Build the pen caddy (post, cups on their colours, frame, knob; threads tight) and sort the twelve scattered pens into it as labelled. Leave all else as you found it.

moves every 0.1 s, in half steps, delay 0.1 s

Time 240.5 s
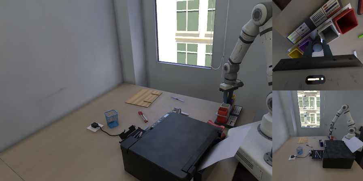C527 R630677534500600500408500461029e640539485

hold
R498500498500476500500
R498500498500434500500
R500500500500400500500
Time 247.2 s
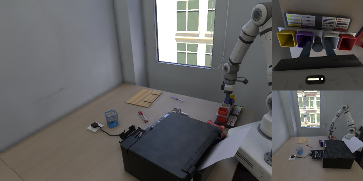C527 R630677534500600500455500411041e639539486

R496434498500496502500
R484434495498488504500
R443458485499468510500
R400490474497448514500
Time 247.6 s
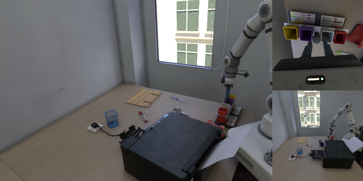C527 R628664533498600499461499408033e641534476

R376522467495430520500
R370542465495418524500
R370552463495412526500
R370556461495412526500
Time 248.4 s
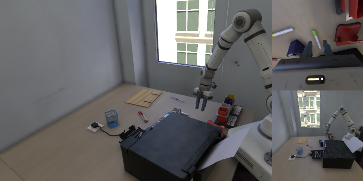C527 R579682520478595479562497422033e620545489

R475568491498478508500
R492550498
R500526500
hold
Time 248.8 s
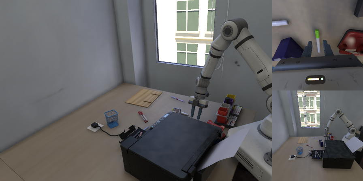C527 R574694518477594475573500432033e611555497

hold
R500500500
hold
R500502500
R500506498
R500510498
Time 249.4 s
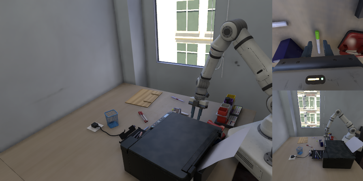C527 R574695518476594475573500431033e610556498

R500512500
R500512500
R500512500
R500512498
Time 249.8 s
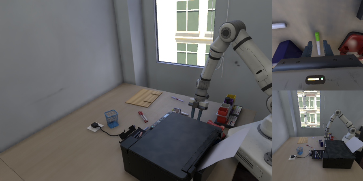C527 R574697518476594475573500431033e609557499

R500512498
R500510500
R500510500
R502510500
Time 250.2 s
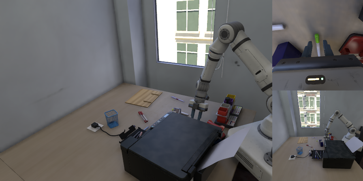C527 R574700518476594475573500431033e608559501

R502512500
R500512500
R498510500
R500508500
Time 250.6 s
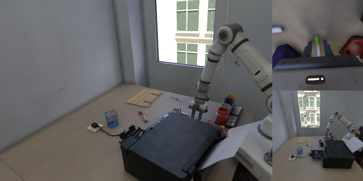C527 R574702518476594475573500431033e608561502

R500506500
R500508500
R500508500
R500500500
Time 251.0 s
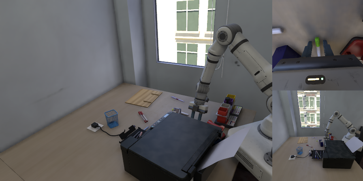C527 R574703518476594475573500431033e607562503

hold
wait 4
R500500498500500500475
hold
hold
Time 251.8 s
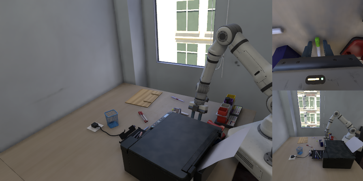C527 R574703518476594475573500431033e607562503

R500500500
hold
hold
hold
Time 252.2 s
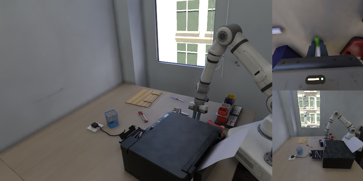C527 R574703518477594475573500431013e607562503

hold
R500478500
R504454500
R514432507504504492500
R531422514507510480500
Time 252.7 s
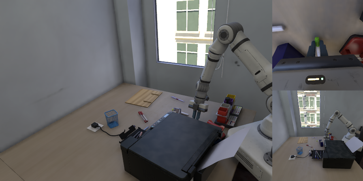C527 R574699518476594475573500431013e609559500

R556416529512518467500
R582416539516524459500
R601418548519530451500
R609422554521532445500
